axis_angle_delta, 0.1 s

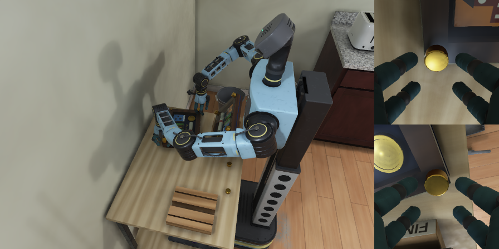R 363 -276 59, -6 2 -100, -23 -97 0, 38, tips 19 -27 131, 19 27 131, -19 27 131, -19 -27 131. L 517 13 59, -1 5 -100, -99 -11 0, 38, tips 19 27 131, 19 -27 131, -19 -27 131, -19 27 131. Base. Camera 180 797 1089, 17 -66 -73, -97 -23 -2

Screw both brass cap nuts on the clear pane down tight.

right position: 0.0 -0.3 -0.1; rotation: -0.05 -0.04 1.00 9.8; gripper: 3.4; thumb: 0.0 0.4 0.0; index: 0.0 -0.3 0.0; middle: 0.0 -0.3 0.0; ring: 0.0 0.3 0.0
left position: -0.2 -0.1 0.0; rotation: 0.01 0.01 1.00 7.7; gripper: 2.9; thumb: 0.0 -0.5 -0.1; index: 0.0 0.8 -0.1; middle: 0.0 0.7 -0.1; ring: 0.0 -0.8 -0.1
